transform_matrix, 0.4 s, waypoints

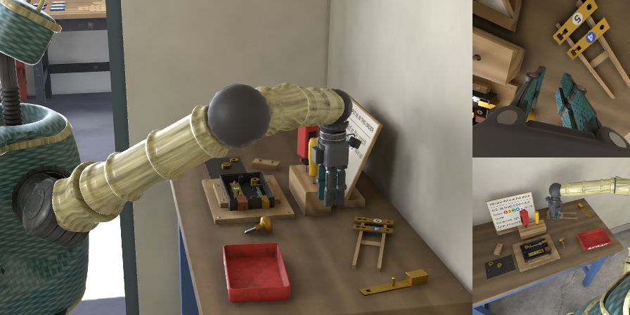R 716 -364 93, 1 0 -100, -28 -96 0, 31. Base. Camera -382 -1690 852, 49 79 -36, 85 -53 0
matrix: 0.961 -0.276 0.012 0.716 -0.276 -0.961 -0.003 -0.364 0.013 -0.001 -1.000 0.093; gripper: 0.031
base: 0.000 0.000 0.000

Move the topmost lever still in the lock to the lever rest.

matrix: 0.985 0.170 0.004 0.664 0.170 -0.985 0.004 -0.291 0.005 -0.004 -1.000 0.092
